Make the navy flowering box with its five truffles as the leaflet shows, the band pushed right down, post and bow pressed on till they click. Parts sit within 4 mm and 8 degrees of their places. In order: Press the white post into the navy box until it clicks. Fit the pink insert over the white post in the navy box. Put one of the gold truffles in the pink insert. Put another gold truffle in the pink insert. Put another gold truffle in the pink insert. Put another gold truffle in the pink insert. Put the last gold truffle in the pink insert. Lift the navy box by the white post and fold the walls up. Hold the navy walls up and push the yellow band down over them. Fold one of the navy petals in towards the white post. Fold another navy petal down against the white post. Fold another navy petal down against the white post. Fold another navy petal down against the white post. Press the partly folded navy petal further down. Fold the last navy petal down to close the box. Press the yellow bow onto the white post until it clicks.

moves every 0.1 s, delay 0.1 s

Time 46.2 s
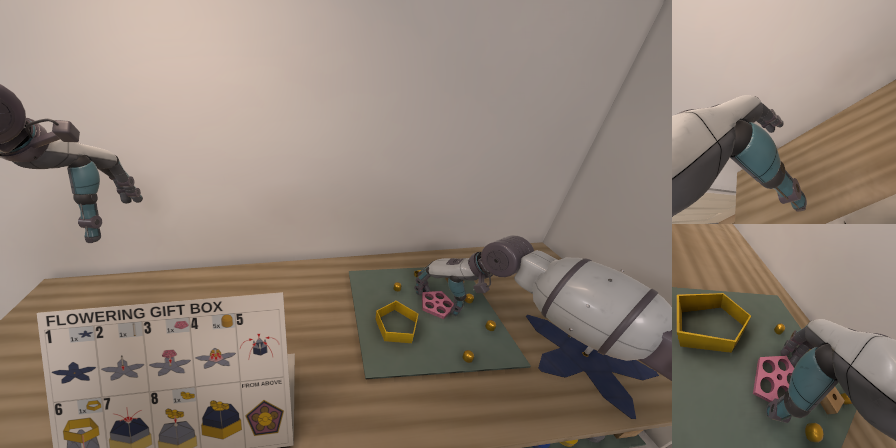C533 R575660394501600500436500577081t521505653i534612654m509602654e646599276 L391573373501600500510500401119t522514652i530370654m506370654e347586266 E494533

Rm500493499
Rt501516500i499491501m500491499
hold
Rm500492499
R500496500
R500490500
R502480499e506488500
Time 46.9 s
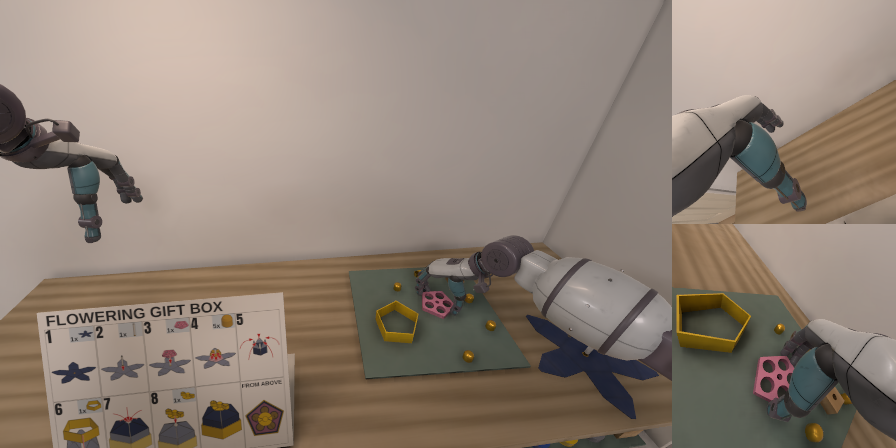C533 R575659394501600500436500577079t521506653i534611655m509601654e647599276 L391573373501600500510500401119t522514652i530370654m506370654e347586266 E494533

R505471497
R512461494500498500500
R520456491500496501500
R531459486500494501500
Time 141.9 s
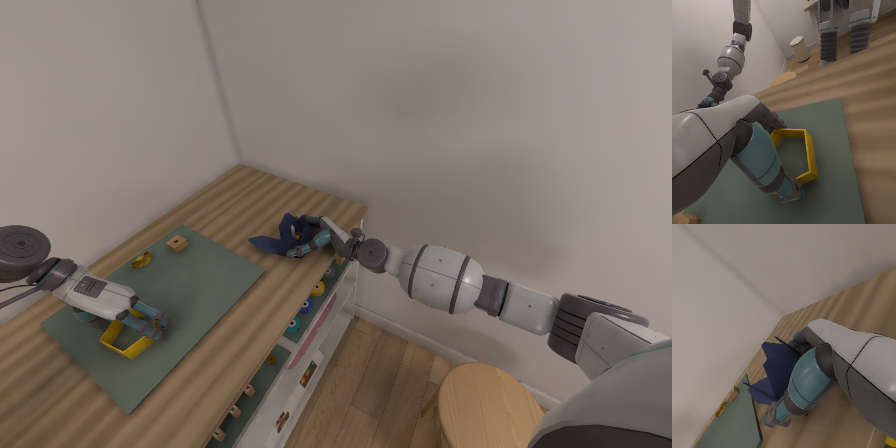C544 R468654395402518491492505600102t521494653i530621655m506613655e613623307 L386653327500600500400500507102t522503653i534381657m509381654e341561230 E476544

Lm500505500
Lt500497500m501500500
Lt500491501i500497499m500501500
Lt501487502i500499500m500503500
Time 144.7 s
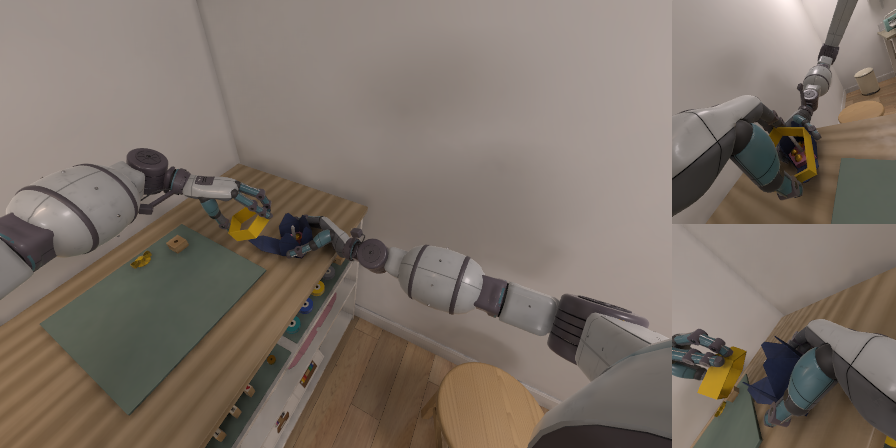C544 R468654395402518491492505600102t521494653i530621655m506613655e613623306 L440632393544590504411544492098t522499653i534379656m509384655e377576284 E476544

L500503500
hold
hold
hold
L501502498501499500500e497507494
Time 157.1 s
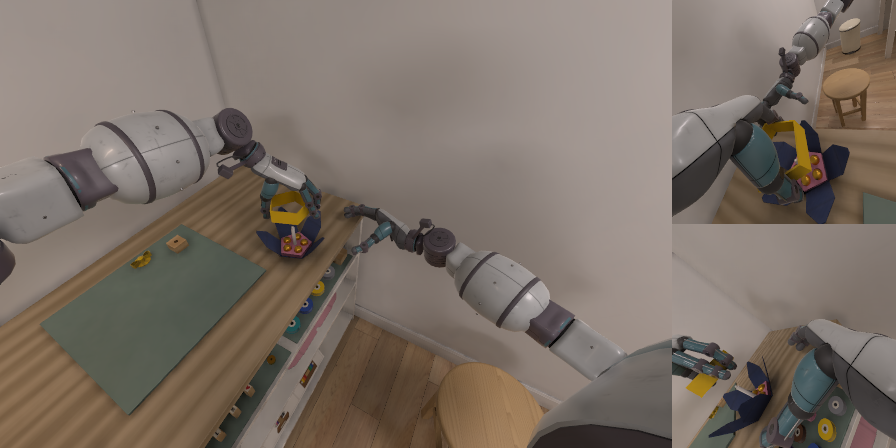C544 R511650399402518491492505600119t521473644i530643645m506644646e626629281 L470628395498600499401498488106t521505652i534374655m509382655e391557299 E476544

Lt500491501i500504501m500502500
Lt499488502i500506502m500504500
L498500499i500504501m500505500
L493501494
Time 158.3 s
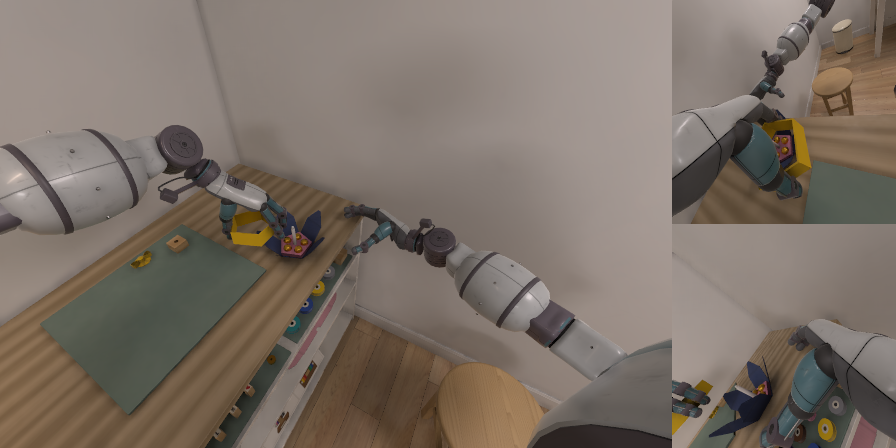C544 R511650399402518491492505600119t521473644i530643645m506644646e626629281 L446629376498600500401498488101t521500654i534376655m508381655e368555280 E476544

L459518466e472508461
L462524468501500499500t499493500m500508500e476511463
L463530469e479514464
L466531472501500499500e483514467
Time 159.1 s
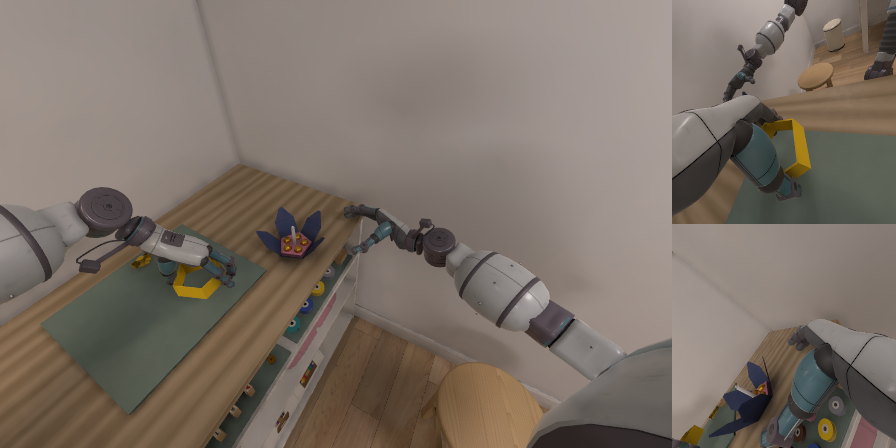C544 R511650399402518491492505600119t521473644i530643645m506644646e626629282 L417647353501600503401501488100t520499653i534376656m508381655e350564252 E476544

L499518499e502508500
L500512500
L500510499t500496500i500501500m500505500
Lt500499500m500501500
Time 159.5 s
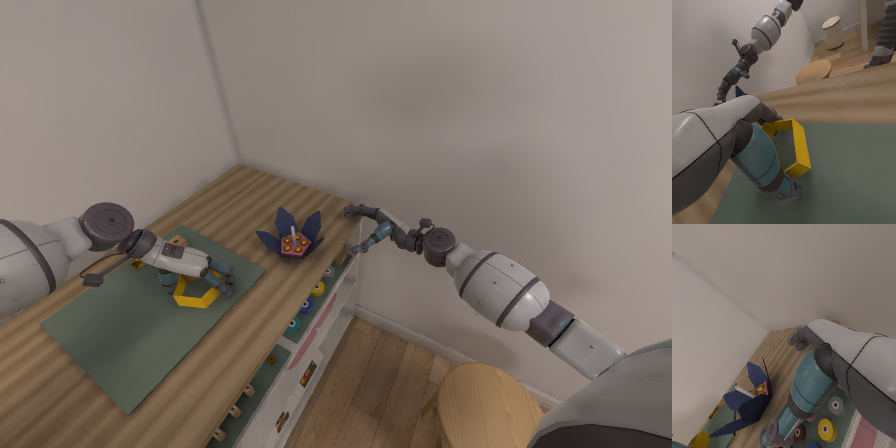C544 R511650399402518491492505600119t521473644i530643645m506644646e625629281 L416655352501600503401501488100t520499653i534376656m508381655e350567251 E476544

Lt500501500i500499500m500499500
Li500498500
Lt500501500i500498500m500499500
Lm500499500
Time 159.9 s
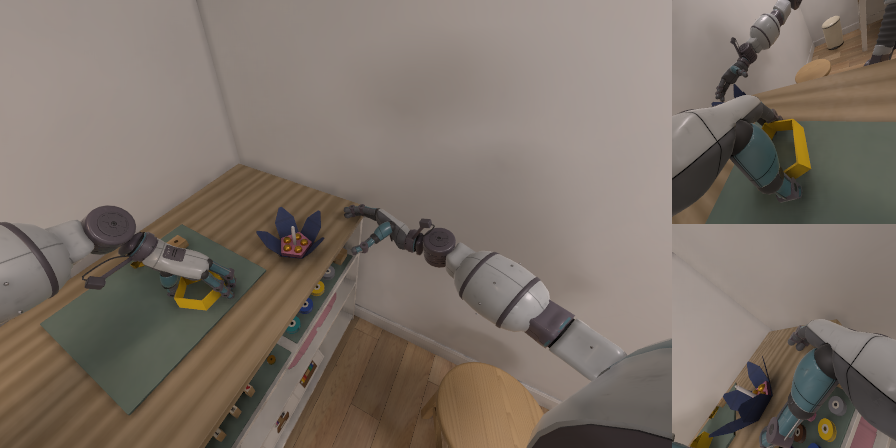C544 R511650399402518491492505600119t521473644i530643645m506644646e626629281 L416656352501600503401501488104t520501653i534374655m508380655e350568251 E476544

Lt500503500i500499500m500496500
Lt501509500i500498499m500493500
Lt502512499i499497499m501491500
Lt502511498
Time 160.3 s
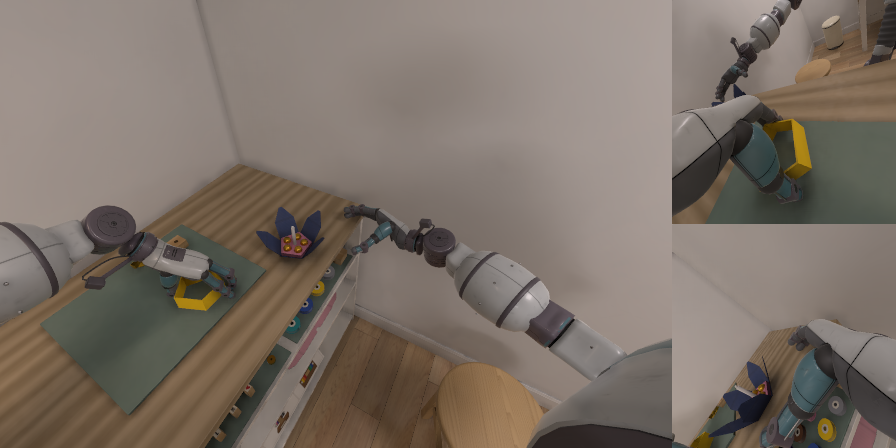C544 R511650399402518491492505600119t521473644i530643645m506644646e626629281 L416656351501600503401501488110t520506653i534374655m508376655e350568251 E476544

Lt501504499
hold
Lt500499501
hold
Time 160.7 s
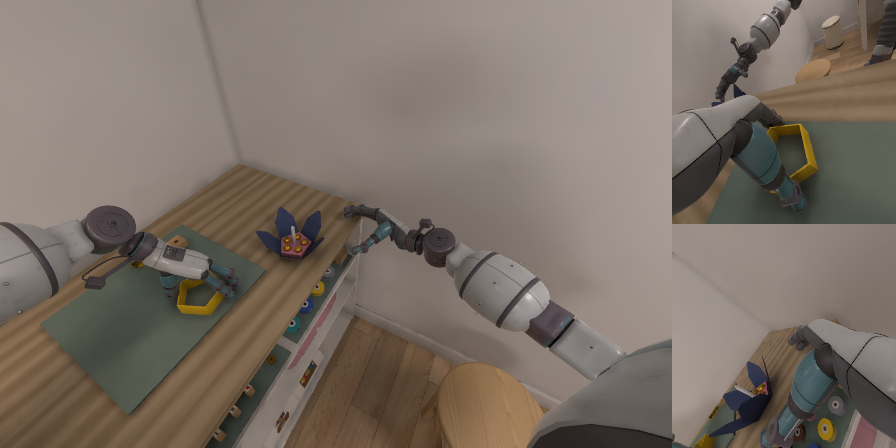C544 R511650399402518491492505600119t521473644i530643645m506644646e626629281 L416656351501600503401501488119t522515651i533371654m509370655e350568251 E476544

hold
hold
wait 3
L500492500
L500483501t500499501
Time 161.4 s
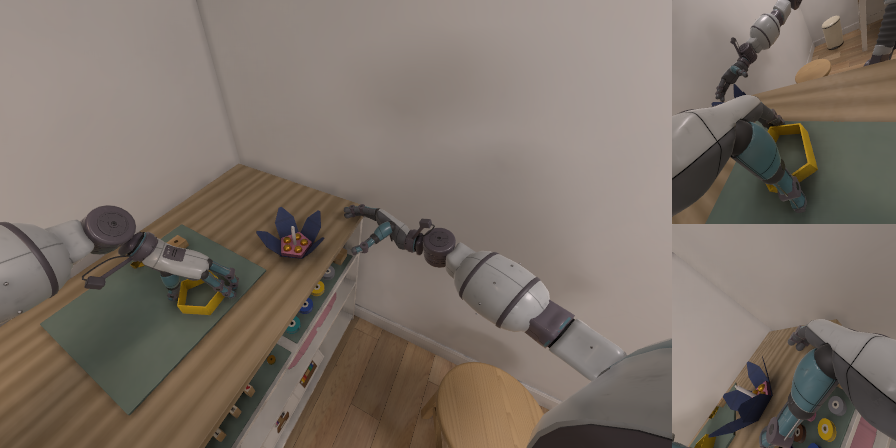C544 R511650399402518491492505600119t521473644i530643645m506644646e626629281 L416656351501600503401501488119t521514651i533371654m509370655e350568251 E476544

L500469501499500500500e497484501
R500500500 L500462500497500500500e497479502
L500463501t500501500
L500475500
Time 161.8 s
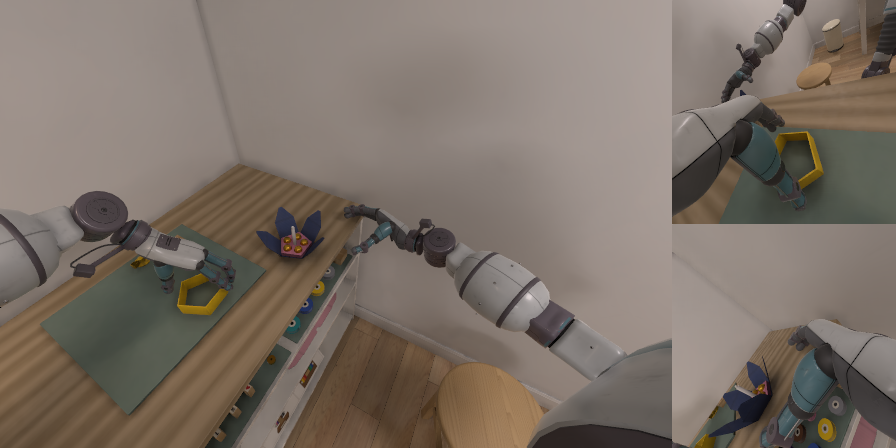C544 R511650399402518491492505600119t521473644i530643645m506644646e626629281 L416645352500600501401501487119t522513652i533371654m509370655e349562251 E476544

L500488500499500500500
hold
hold
hold
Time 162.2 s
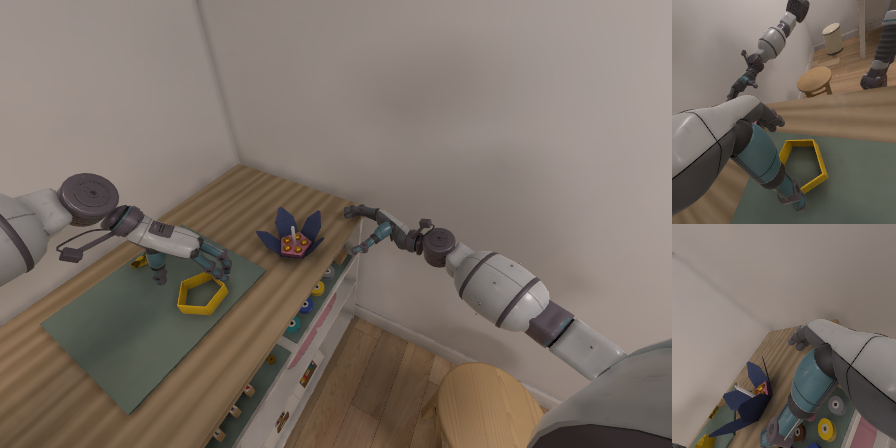C544 R511650399402518491492505600119t521473644i530643645m506644646e625630281 L416638352500600500401500488119t522514652i533371654m509370655e348559251 E476544

hold
Lm500501500
Li497499500m499518500
Li492499499m498554483
Li492499499m499569455
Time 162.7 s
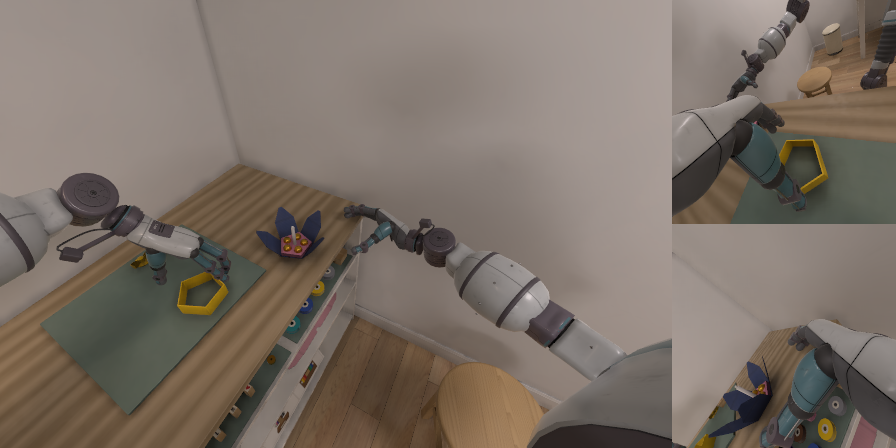C544 R511650399402518491492505600119t521473644i530643645m506644646e625629281 L416638352500600500401500488118t522514652i532371654m508381655e348559251 E476544

Li492500499m500551445
Lm501523461
hold
Li499500500m501502492
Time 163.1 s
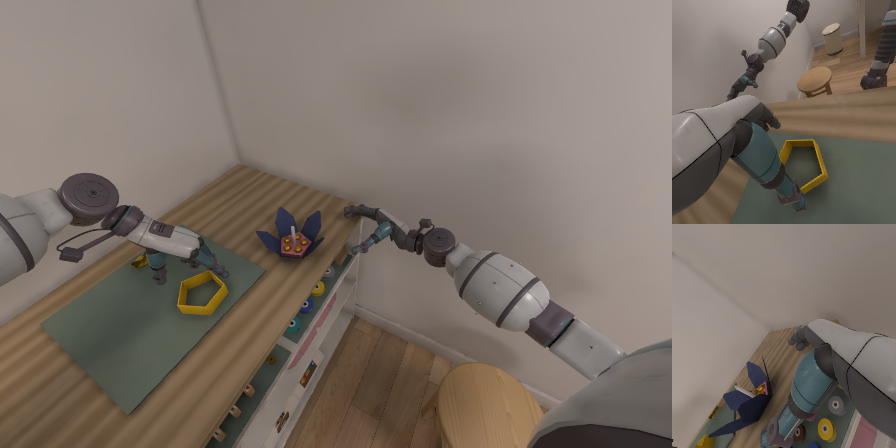C544 R511650399402518491492505600119t521473644i530643645m506644646e625629281 L416638352500600500401500488086t522514652i522371653m508445600e348559251 E476544

Lm501500494
hold
hold
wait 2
L504496503
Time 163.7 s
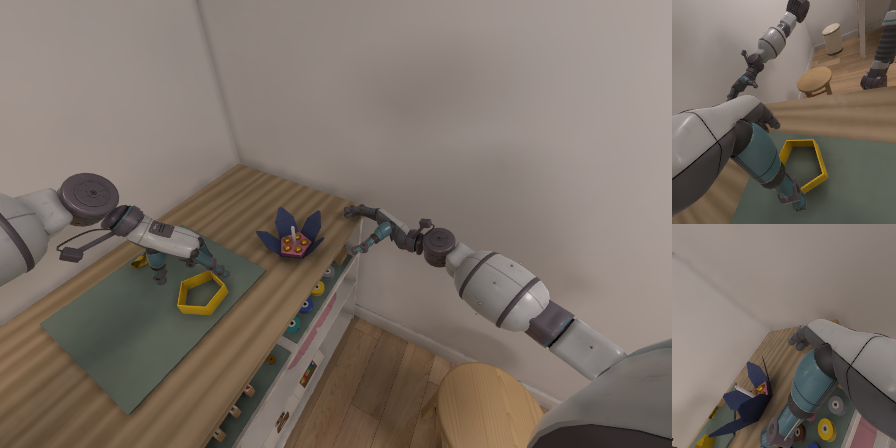C544 R511650399402518491492505600119t521473644i530643645m506644646e625629281 L416638352500600500401500488086t522514652i522371653m509445593e348559251 E476544

L509492508t500498501i500508502
L520488517t500495502i500512502e509494520
L530488526t500492501i500513501e515494530
L542491536500499500500t500490501i500511500e523496541
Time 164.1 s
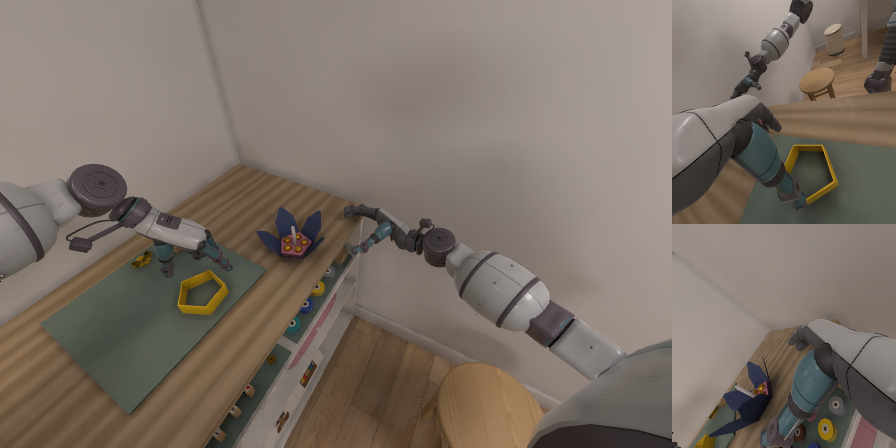C544 R511650399402518491492505600119t521473644i530643645m506644646e626629282 L421635356500600500401500488077t522511653i522381655m509445593e350558255 E476544

L549495542t499490500i499510500e530500547
L554498546500498501500t499489500i499510500e537502550
L555500547t500489500i500511500e541503550
L556500547501499500500t500489500i500511500e544502549
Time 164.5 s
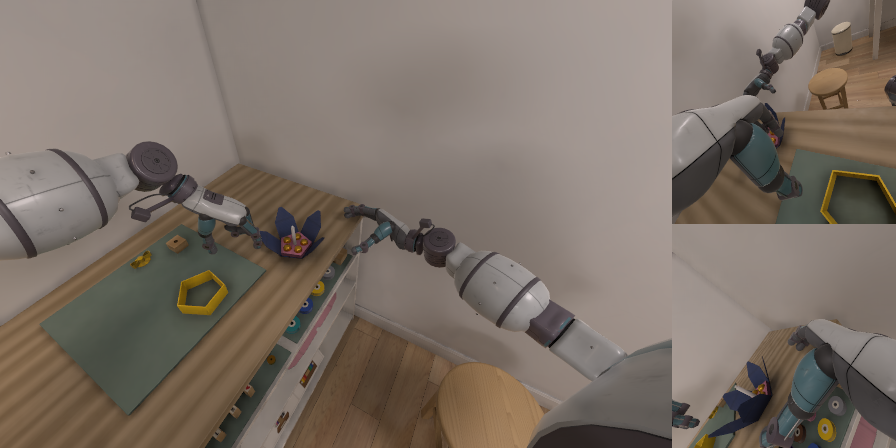C544 R511650399402518491492505600119t521473644i530643645m506644646e626630281 L441633372500600499401500486058t521497653i521394655m509445593e362558272 E476544

L554501546501499500500t500489500i500511500e546503546
L550499543502498500500t500489500i501511500e545502540
L543499537t500490500i501511500e541502533
L531501526t500490500i501511500
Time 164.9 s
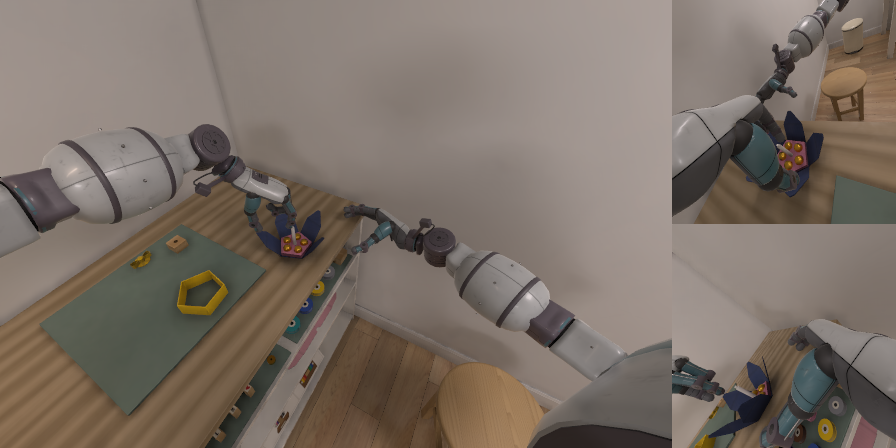C544 R511650399402518491492505600119t521473644i530643645m506644646e625629281 L462632390500600499401500484037t521484653i522407655m509445593e380559291 E476544

L519501516t500490500i500505500
L508500508t500490500i500504500
Lt500495500i500501500
Lt501499499i501506499m500500499
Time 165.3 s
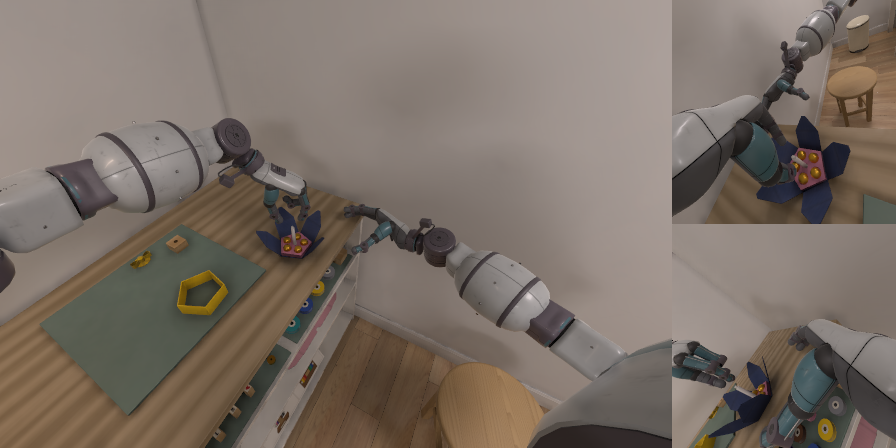C544 R511650399402518491492505600119t521473644i530643645m506644646e626629281 L470632396500600500401500484022t521472653i523415655m509445593e390559298 E476544

Lt500499500i500501500m499500500
Lt500496500
hold
L500502500t500494500i500503500
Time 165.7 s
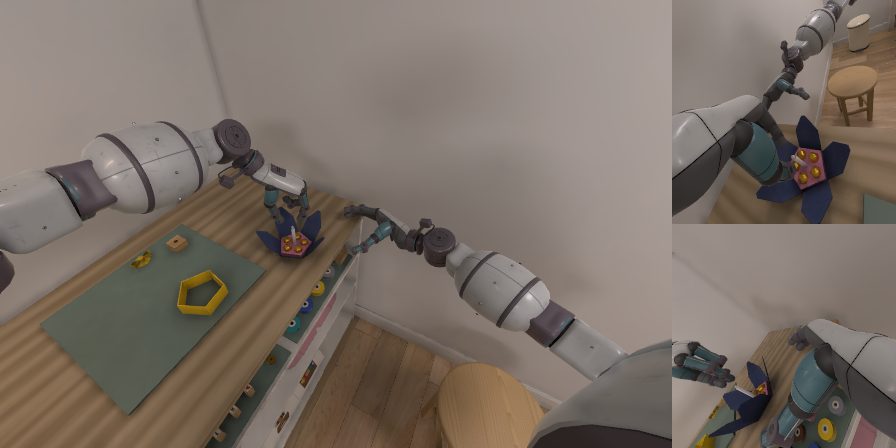C544 R511650399402518491492505600119t521473644i530643645m506644646e626629281 L469633396500600500401500484018t521470653i523417655m508445593e390560298 E476544

L500504500t500495500i501505500
L500509500t500496500
L500514500t500496500i501505500
L501519499t500496500i500503500m501500500
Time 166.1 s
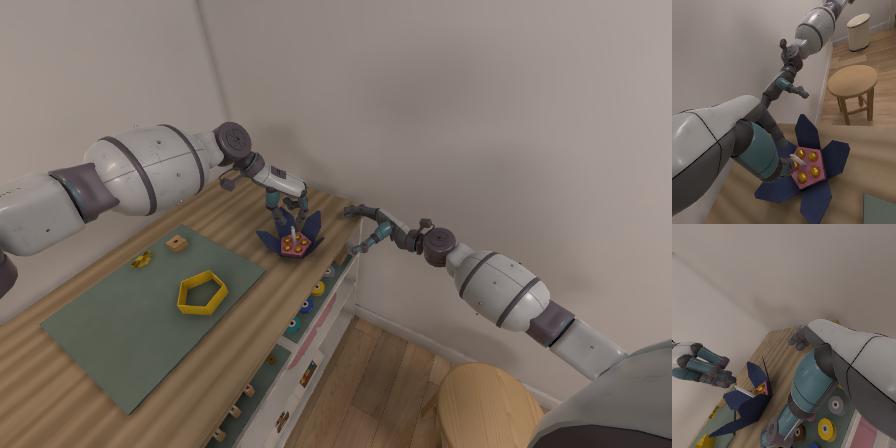C544 R511650399402518491492505600119t521473644i530643645m506644646e626629281 L469635396500600501401500484010t522464653i524421655m508445593e390561298 E476544

L501520499t499500500i499500500e504508501
L501517499t500496499i500504499m500500499
L501511500t500499500i500501500m499500500
L501508499t500496500i500504500m499500500
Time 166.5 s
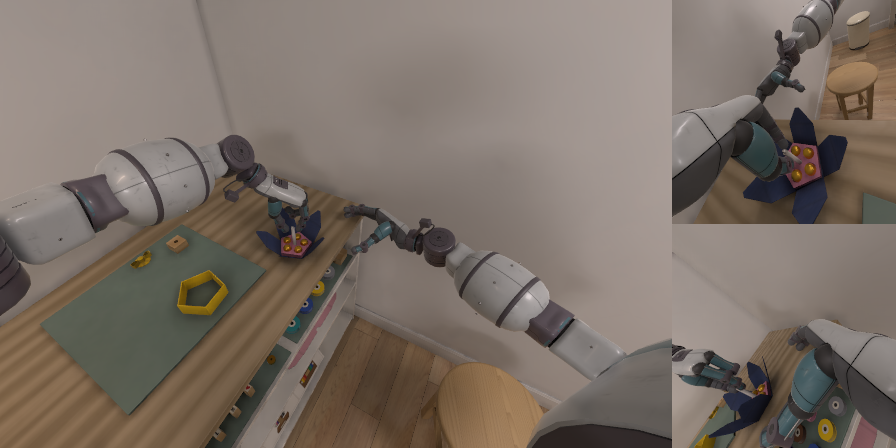C544 R511650399402518491492505600119t521473644i530643645m506644646e625629281 L470642396500600500401500484006t521461653i524425654m508445593e391564298 E476544

L500503500i500503501
Lt500496500i501504500m501500500
Lt500496500i501505500
Lt500496500i501506500
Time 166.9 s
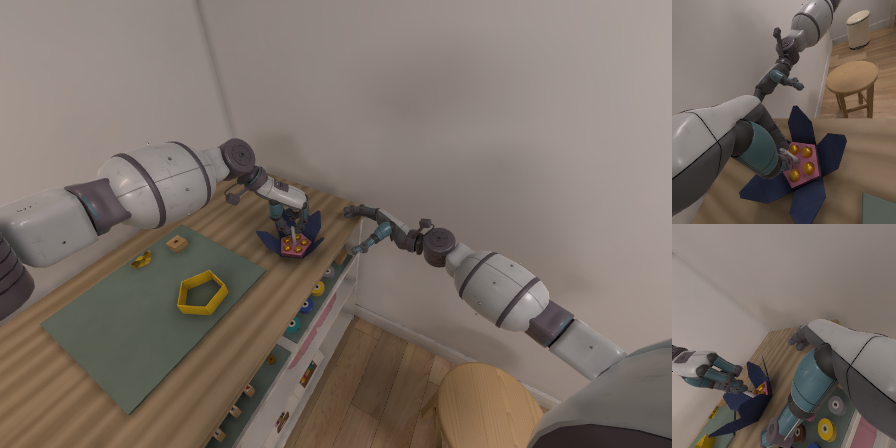C544 R511650399402518491492505600119t521473644i530643645m506644646e625629281 L470644396500600500401500484000t522457653i524428655m508445593e392566298 E476544

Lt500499500i500502500
Lt500495498i500506497m500500498
Lt501490496i502510495m500501496
Lt501487496i502512495
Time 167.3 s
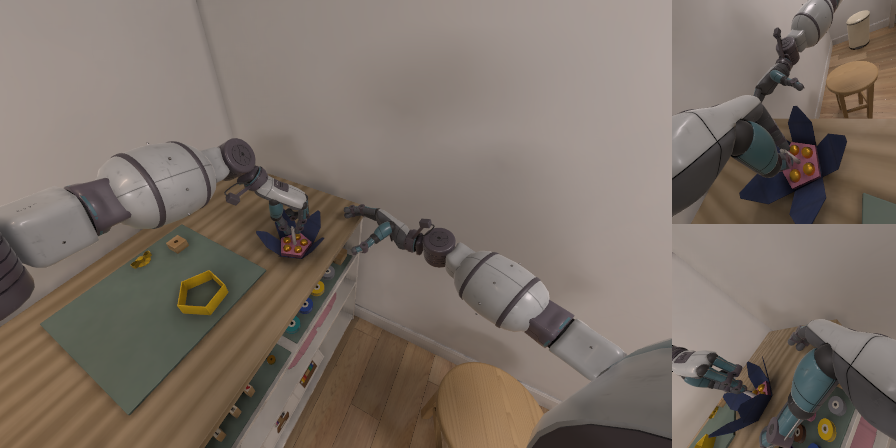C544 R511650399402518491492505600119t521473644i530643645m506644646e625629281 L470644396500600500401500484000t521457653i524430655m509445592e392566298 E476544

Lm500500496
Lm500500496
Lm500500496
Lm500500496
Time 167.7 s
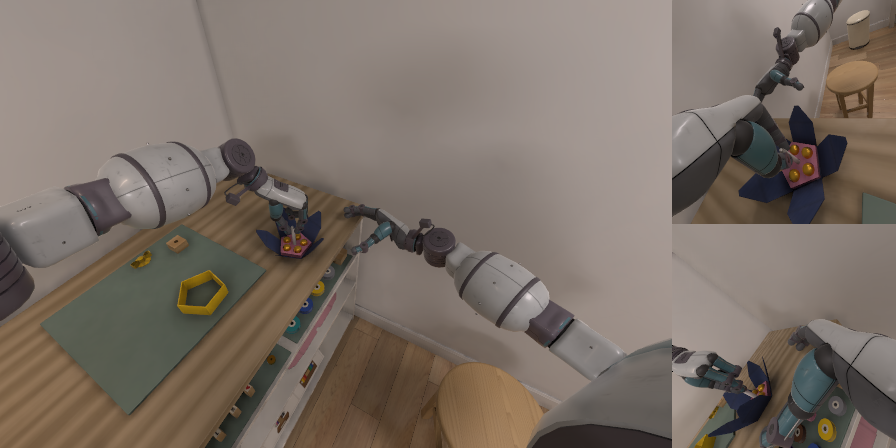C544 R511650399402518491492505600119t521473644i530643645m506644646e625629281 L470644396500600500401500484000t521455653i524431654m509446586e392566298 E476544

hold
Lm500500496
L500497500
L500493500m500500497
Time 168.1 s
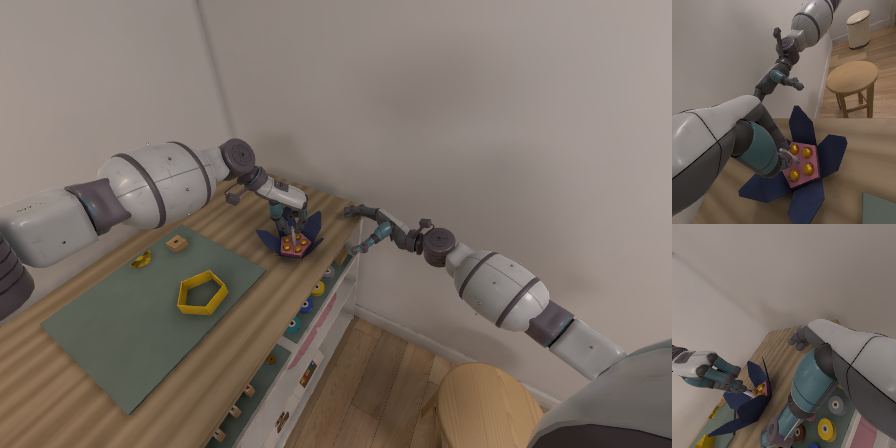C544 R511650399402518491492505600119t521473644i530643645m506644646e625629281 L470644396500600500401500484000t521455653i524431654m509446582e392566298 E476544

L500484500m500499497
L500474500500501500500
R497500499t500503502i500497502m500497502 L500467501500503500500e498481502
R492501499t500503501i500497501m500499500 L500465501499504500500e500479504
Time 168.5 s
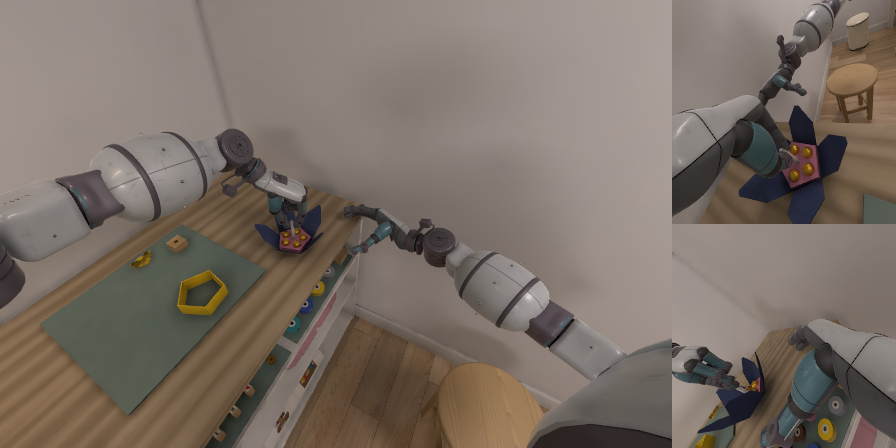C544 R511650399402518491492505600119t521473644i530643645m506644646e625629281 L470638396500600501401500484000t521455653i524431654m509445579e391563298 E476544

R482502498t500501500i500498501m500499501 L500470501499504500500
R471503497t500501500i500499500 L500478501499504500500
R460503496t500504502i500497502m500498501 L499488501
R452504496t500499500i500500501m500499501 L499494501
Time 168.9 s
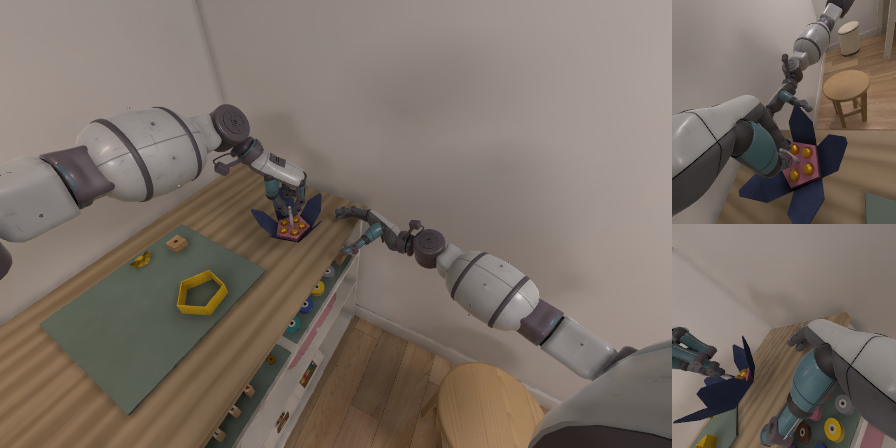C544 R502650398402518491492505600119t521476645i530640647m506642647e623630284 L470625396500600500400500490000t521455653i524431654m509445579e391556299 E476544

R449505495500501499500t501500500i500501500m500499500
R448504495t500504502i500498501m500497501e488488534 L500499500500501500500
R451504495t500500501i500499500m500499501e489483537
R456504495t500499500i501500500e490478541 L501500500
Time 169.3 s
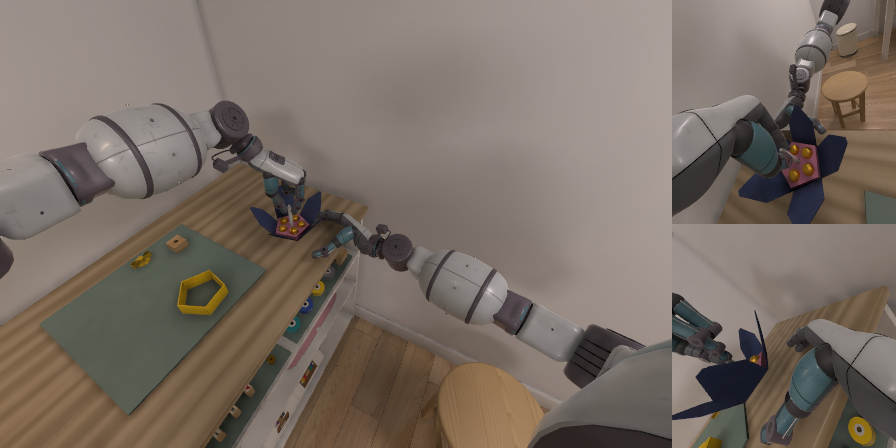C544 R481652397402518491492505600119t521478647i530639648m506640648e617629293 L470624396500600500400500491000t521455653i524431654m509445579e391556299 E476544

R465504496i500501499m500501500
R477503498
R488501500
R496501499
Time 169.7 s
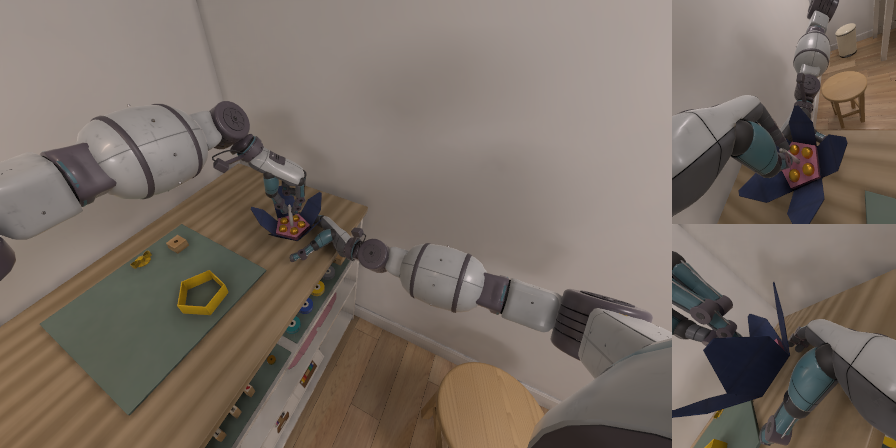C544 R469654395402518492492505600119t521476646i530639647m506640649e614622308 L470625396500600500400500491000t521455653i524431654m509445579e392556299 E476544

hold
hold
hold
Lt503489496m500499500
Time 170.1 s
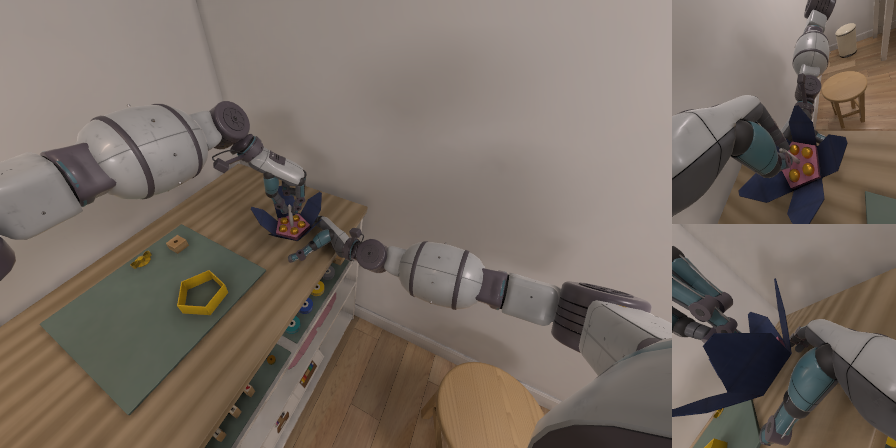C544 R468654395402519492492505600119t521476646i530639647m506640649e614619311 L470624396500600500400500491000t521455653i524431654m509445579e392556300 E476544

hold
hold
hold
hold
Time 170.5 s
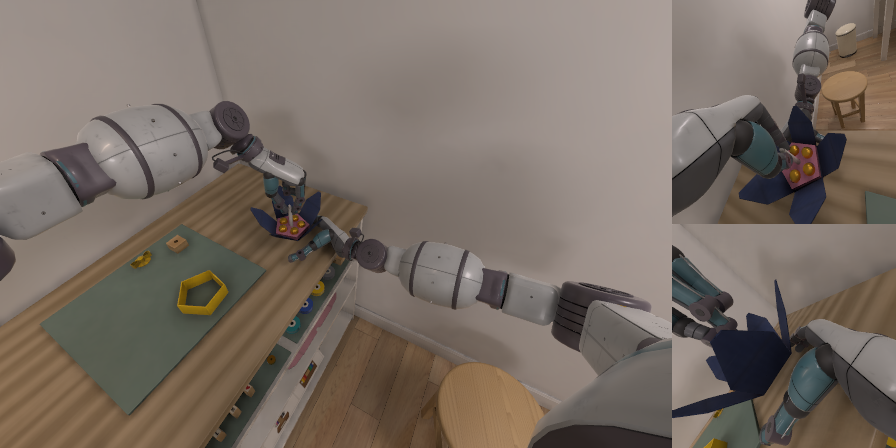C544 R468654395402519492492505600119t521476646i530639647m506640649e614619311 L470624396500600500400500491000t522455652i524431654m509444579e392556300 E476544

L500503500
L500507500500500499500
L501513500501500498500
L500517501
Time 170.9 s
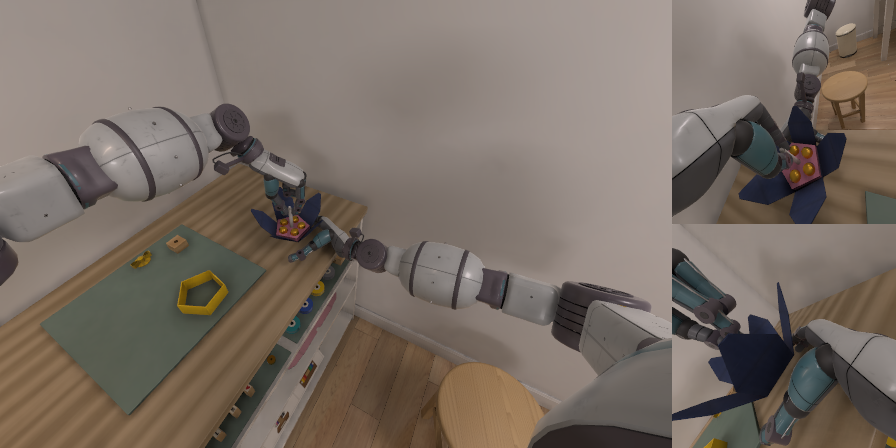C544 R468654395402519491492505600119t521476646i530639647m506640649e614619311 L470626396501600500400501491000t522455652i524431654m509444579e392557300 E476544

L500521500
L500522500e503510500
L501522500e503509500
L500521500e503509500
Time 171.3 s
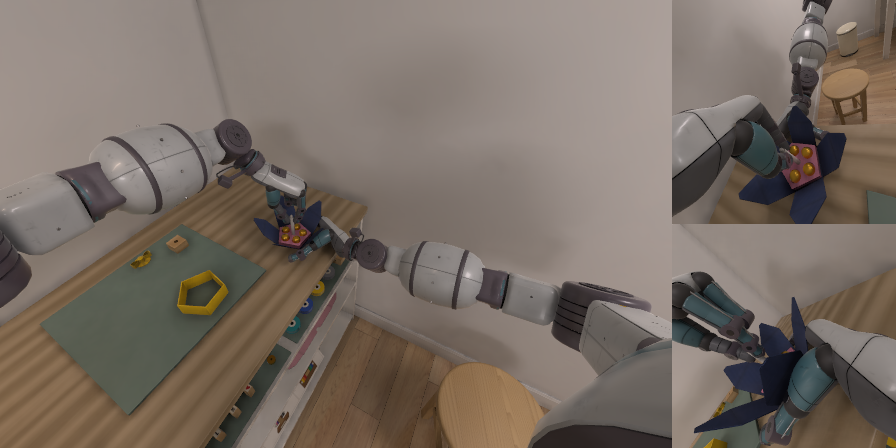C544 R468654395402519492492505600119t521476646i530639647m506640649e614619311 L470634396502600500400502491000t522455652i524431654m509444579e392562299 E476544

L500519500e503510499
L499517500e502509499
L499513500e502507499
Ri500500501 L499510499
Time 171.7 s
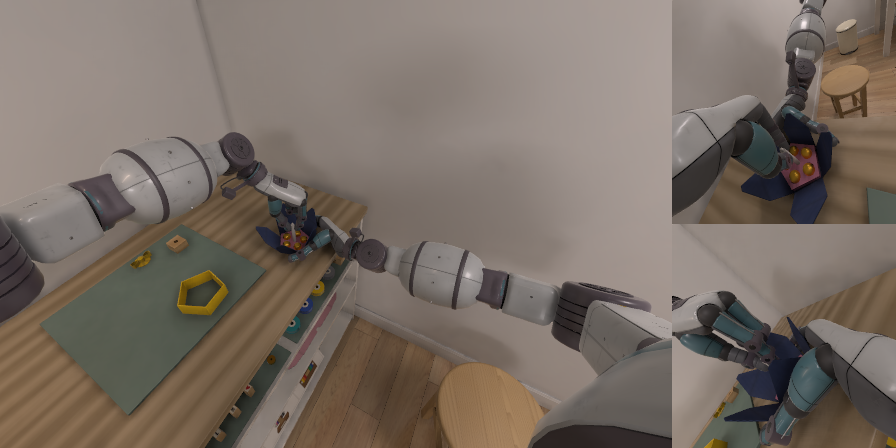C544 R468654395402519492492505600119t521476646i530640647m506640649e614619311 L470642396502600501400502491000t522455652i524431654m509444579e394566299 E476544

L500503500
hold
Ri501500500
Rt500504502i500498500m500496502
Rt500501500m500493504
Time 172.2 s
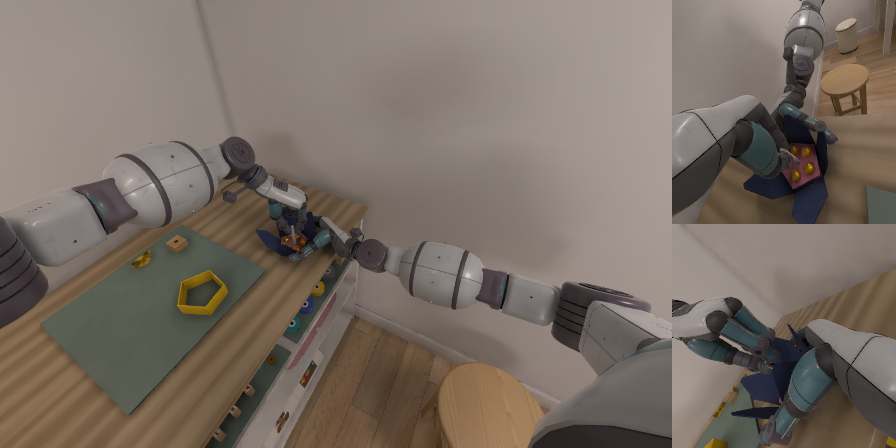C544 R468654395402519492492505600119t521476646i530640648m506640649e614619311 L470644396502600501400502491000t522456652i524431654m509444579e394567299 E476544

Rm500490506
Ri500501500m500489504
Rt500499499i500502499m500489502
Rm500497500 Lt501489497
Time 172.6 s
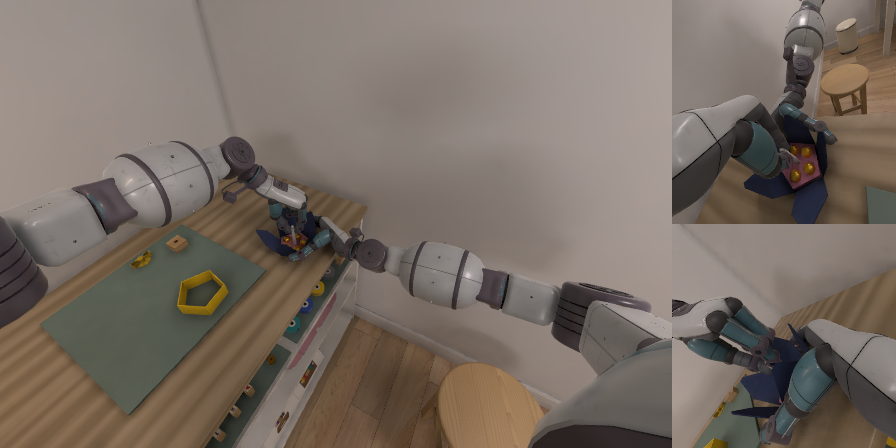C544 R468654395402519491492505600119t521477646i530639648m506630654e614619311 L470644396502600501400502491000t522456652i524431654m509444579e394567299 E476544

Rt500505502i500496501m500501500
Rt500510504i500493503m500501500
Rt500513505i500491504m500498501
Rt500509503
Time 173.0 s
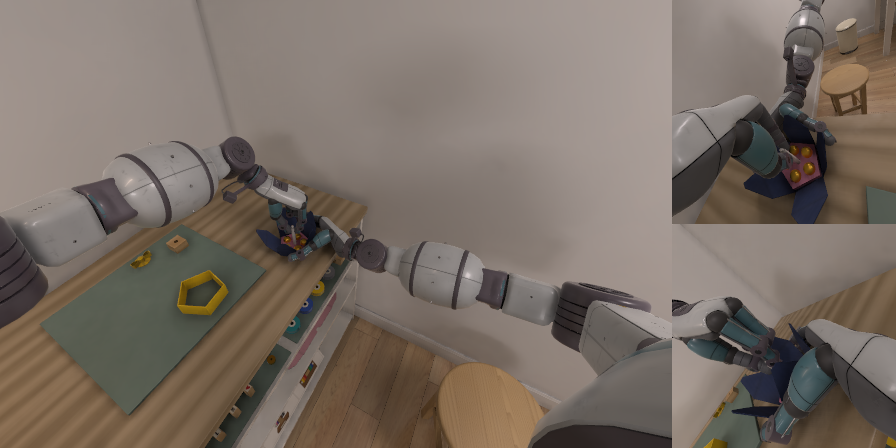C544 R468654395402519491492505600119t521479647i530639647m506627654e614619311 L470644396502600501400502491000t522456653i524431654m509444579e394567299 E476544

Rt500506502i500494502m500497500
Ri500495502m500497500
Rt500503501
Rt500503501i500497502m500498500
